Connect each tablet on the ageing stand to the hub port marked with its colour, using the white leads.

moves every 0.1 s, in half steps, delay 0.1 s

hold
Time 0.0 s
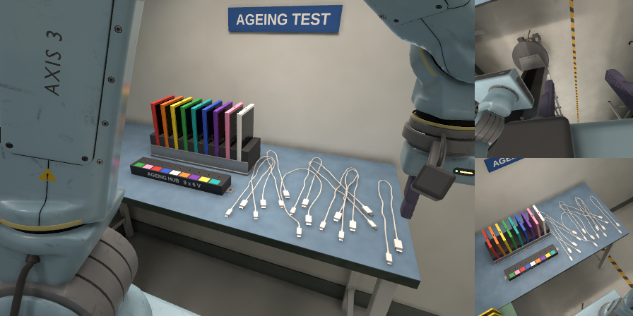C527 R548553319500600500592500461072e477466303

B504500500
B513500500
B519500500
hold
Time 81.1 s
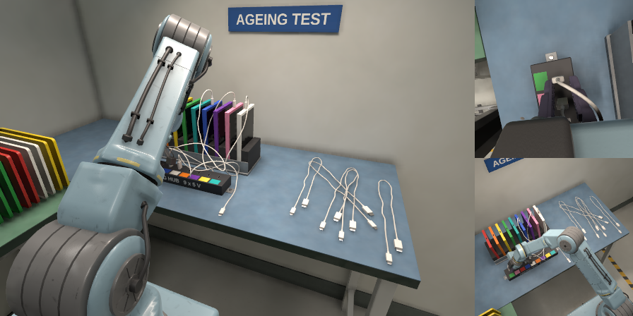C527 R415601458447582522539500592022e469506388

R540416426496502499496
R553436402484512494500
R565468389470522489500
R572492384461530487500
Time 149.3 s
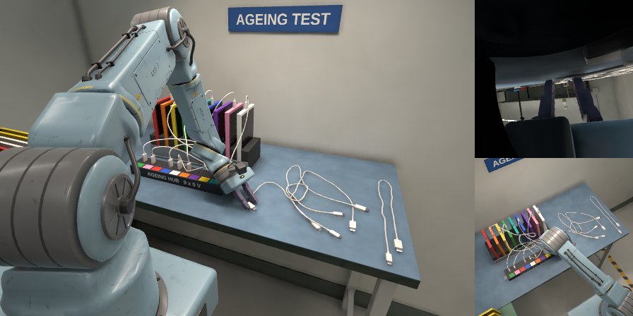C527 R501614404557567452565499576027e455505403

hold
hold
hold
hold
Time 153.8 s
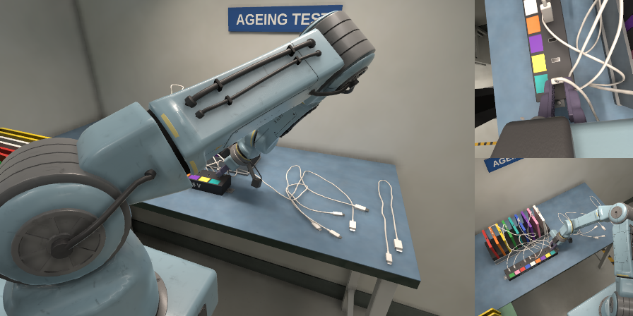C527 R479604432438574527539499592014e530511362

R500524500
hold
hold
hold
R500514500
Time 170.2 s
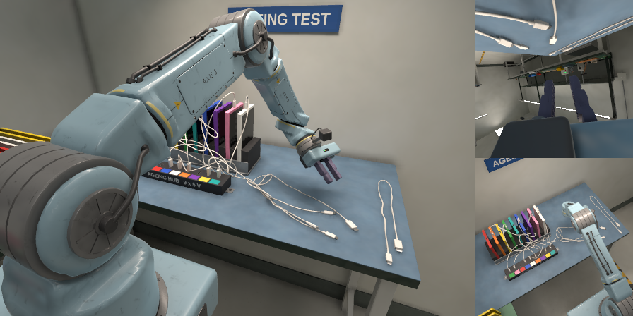C527 R555592401543557430585500553023e494506392

R505510491500504500500
R509522481500508500500
R515534471500512500500
R518538465500516500500
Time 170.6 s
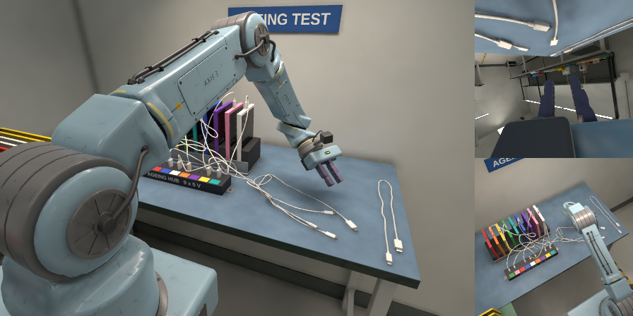C527 R557595398541557429587500549023e497510392

R521542462500518500500
R519540464500516500500
R519542464500516500500
R518542465500516500500
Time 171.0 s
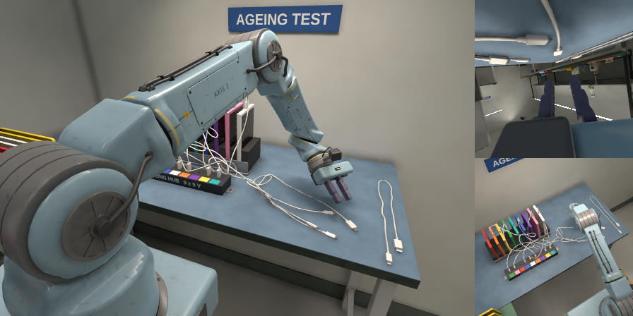C527 R561604391531557424593500538023e504518390

R515542471500514500500
R512540478500512500500
R507532490
R504522496
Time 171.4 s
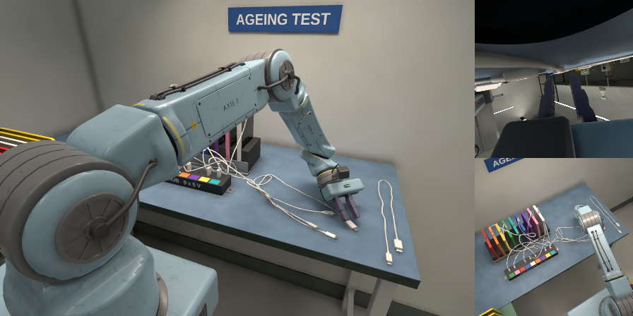C527 R564613385524557421596500529023e509526388

R500510500
hold
R500502500500500500477
hold
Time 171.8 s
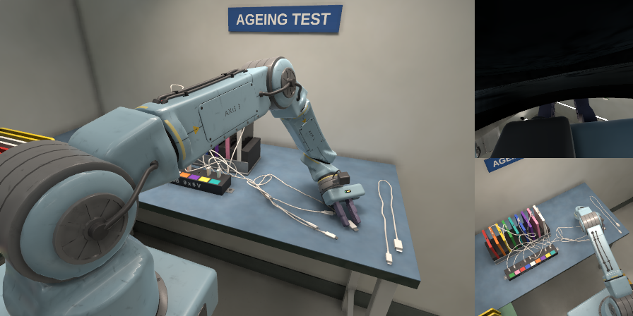C527 R564614385524557421596500528023e509527389

hold
hold
hold
hold
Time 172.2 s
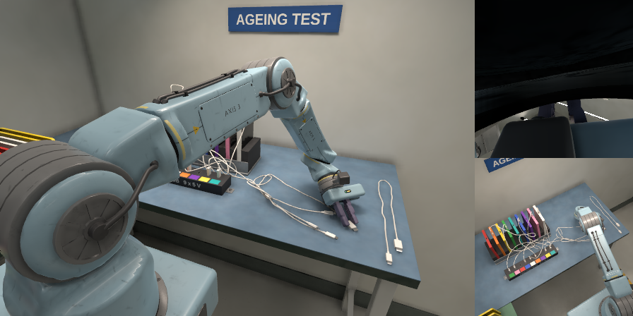C527 R564614385524557421596500528015e509527389

hold
hold
R496474496501500501500
R488444492504498504500
R464420492513492509500e467390495
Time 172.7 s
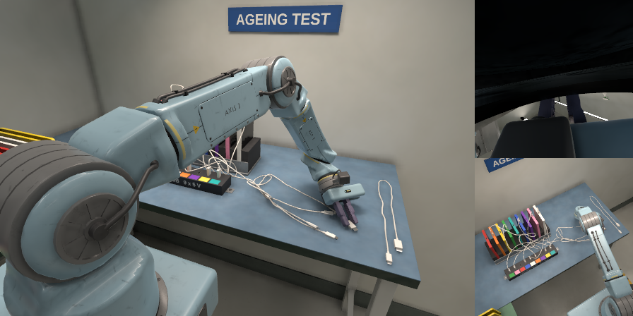C527 R564611384523557422596500529014e508520388

R437414495521488519500e446362489
R412428502530484527500e453360469
R400450504536480532500
R391460507539478535500
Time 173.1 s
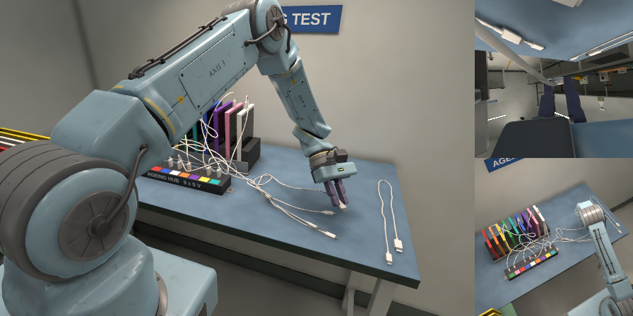C527 R549595383521574436592509539014e499490381

R389462510540478536500
R390462512539478538500
R389462513539478538500
R388464517540478536500
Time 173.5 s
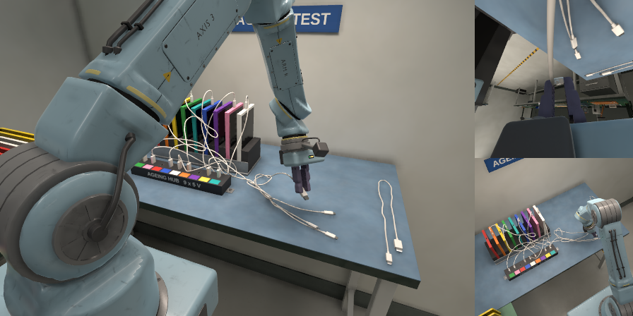C527 R525587385508592462580517558014e496470365

R388468523540478536500
R387474533539478538500
R386482543539478538500
R384494557540478536500
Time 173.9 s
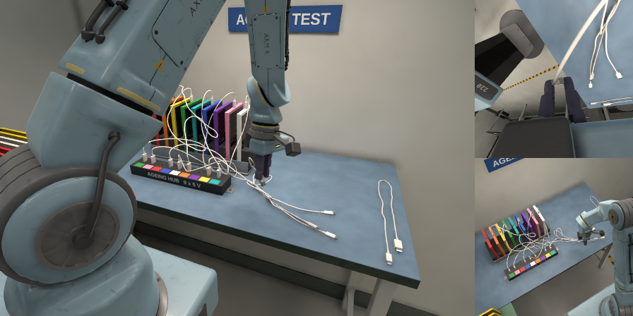C527 R501580391486599490564517575014e498462351

R384506573540478536500
R394522591534480534500
R411536600528484528500
R415546609527486524500
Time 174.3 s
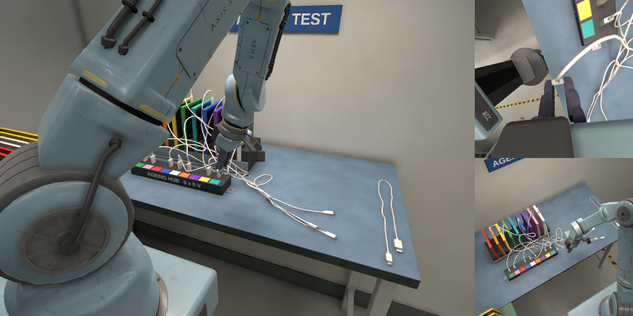C527 R477582407463592511547509588014e509473355

R424550609524488521500
R446554605518492516500
R470556602513494512500
R492546578
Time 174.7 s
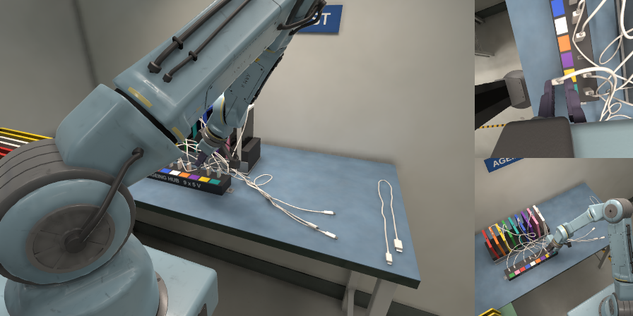C527 R463593429450584520539501592014e514493371

R504530549
R506516527
hold
hold
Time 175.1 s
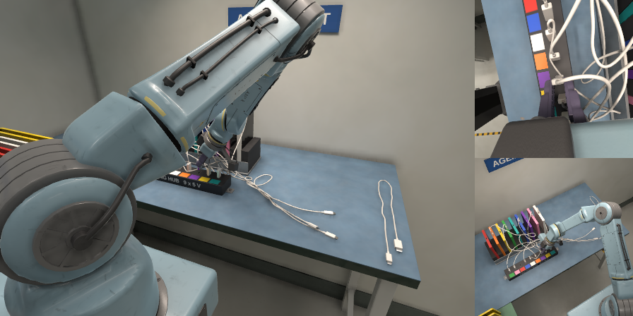C527 R463598439448583522539500592014e514499375

hold
hold
R499508499
R497514497501500501500
R499514499
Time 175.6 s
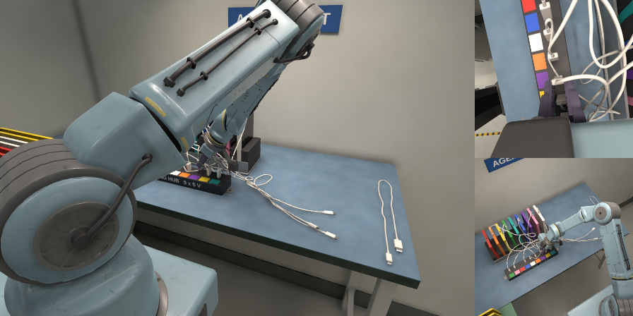C527 R463600439448583522539500592014e514500375

R500510500
R500512500
R500516500
R501518501
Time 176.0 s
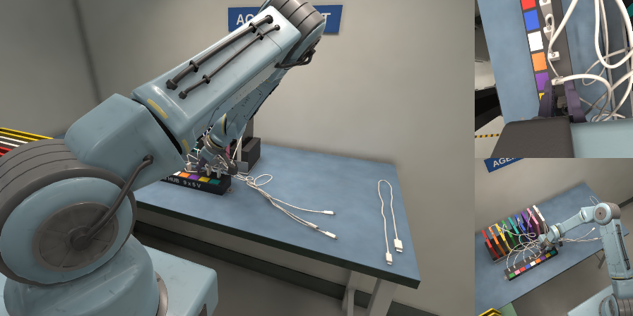C527 R463601438447582522538500592014e515502375

R501522501
hold
hold
hold
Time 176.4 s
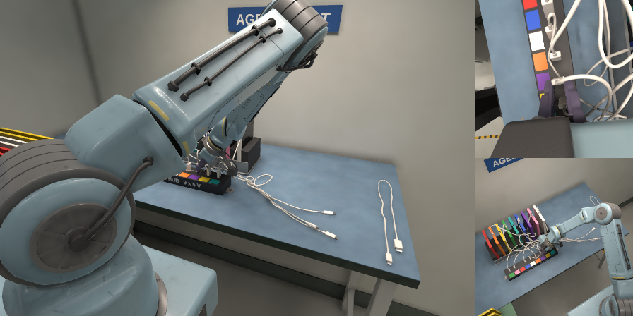C527 R462601438446581523538499592014e516503375

R502508504
R503498505
R503496503
R503498500
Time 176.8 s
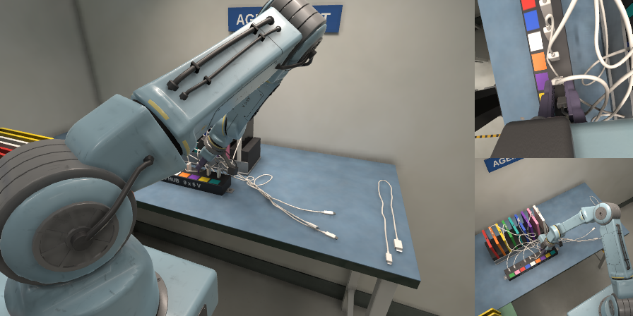C527 R463601439447582522539500592014e515501375

R501506499
R501514499
R501518499
R504520501
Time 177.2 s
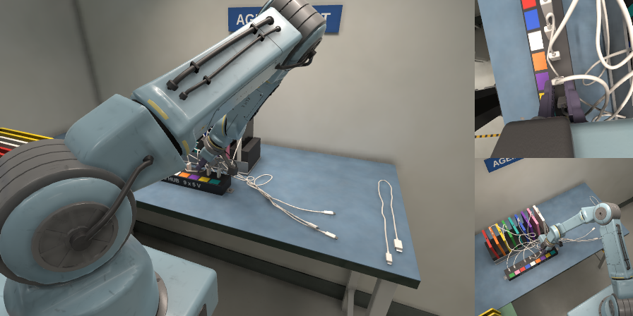C527 R463601438447582523538499592014e515502375

R504522501
hold
hold
hold
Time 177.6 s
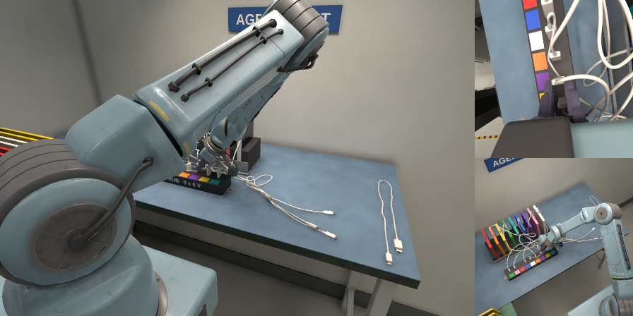C527 R463601438446581523538499593014e516503375

hold
R506508503
R504498501
R501498501
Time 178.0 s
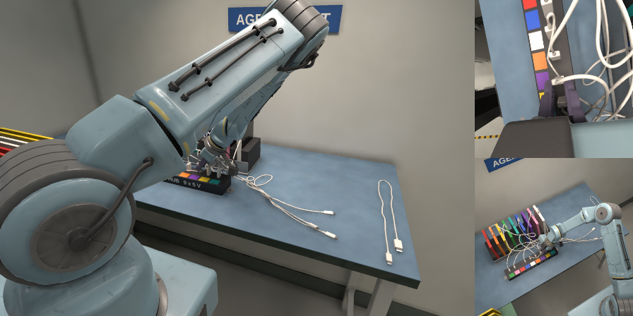C527 R463601439447582523539499592014e516502374

R494500497
R496506499
R497514500
R500518500
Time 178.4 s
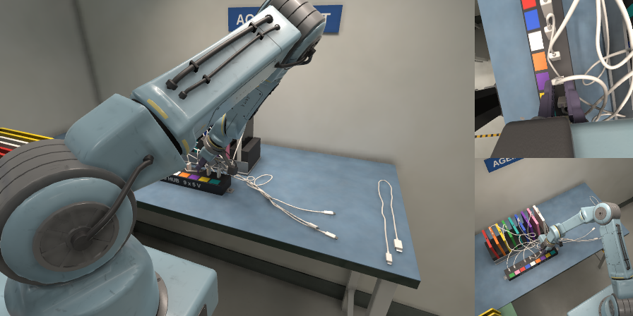C527 R463601439447582523539499592014e515502375

R501520499
R500520497
hold
R500520494
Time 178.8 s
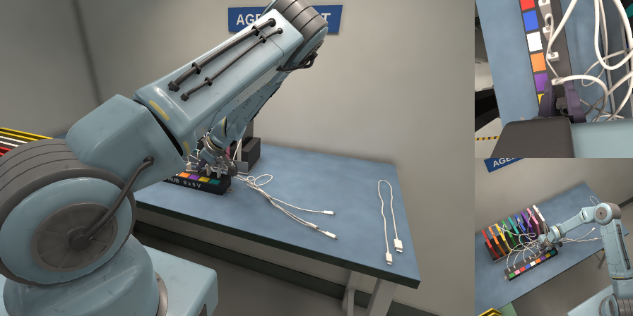C527 R463601439447581524539498592014e516503375

hold
R500518494
R500508494
R498498496
R499496501
R502498504
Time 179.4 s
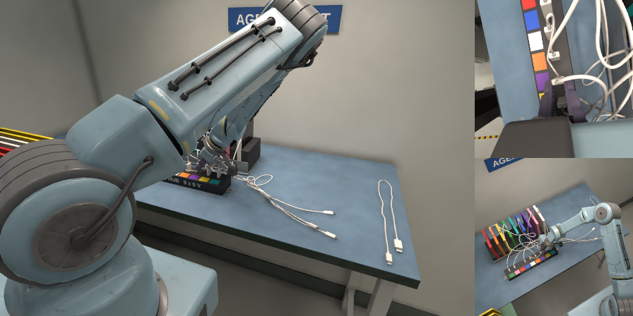C527 R463601438447582523539499592014e515501375

R502506504
R501514501
R501516501
R503520503
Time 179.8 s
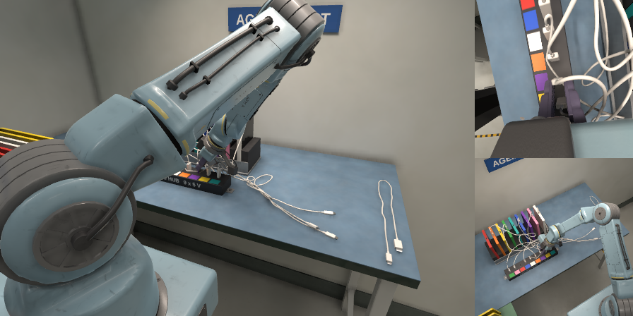C527 R463601439447582522538500592014e515502375

R503520503
R503520503
hold
hold
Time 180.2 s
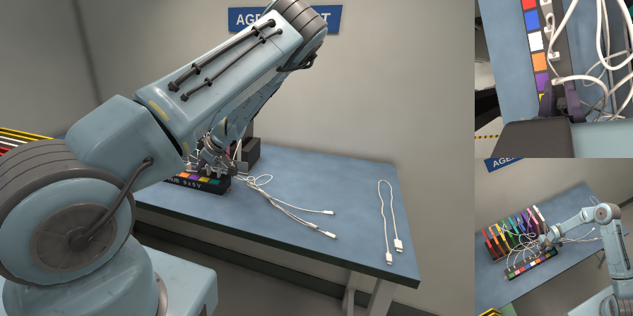C527 R462601439446581523538499592014e516503375

R503508505
R502498504
R499496504
R497498500
